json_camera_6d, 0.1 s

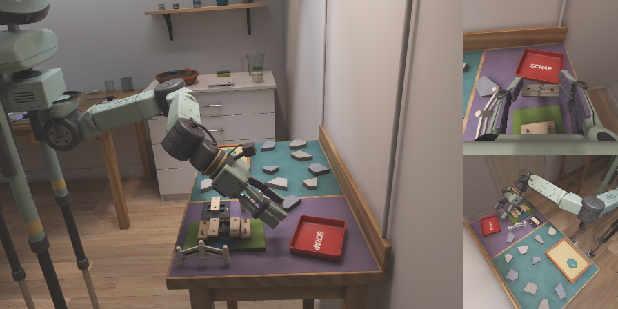R 95 114 810, 80 59 13, -16 41 -90, 65. Base. Camera 517, -7 -92 -40
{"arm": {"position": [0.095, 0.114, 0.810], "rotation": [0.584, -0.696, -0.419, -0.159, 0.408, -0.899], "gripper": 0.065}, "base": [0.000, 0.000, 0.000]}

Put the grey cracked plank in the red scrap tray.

{"arm": {"position": [0.146, 0.124, 0.805], "rotation": [0.570, -0.686, -0.453, -0.219, 0.405, -0.888], "gripper": 0.054}, "base": [0.000, 0.000, 0.000]}
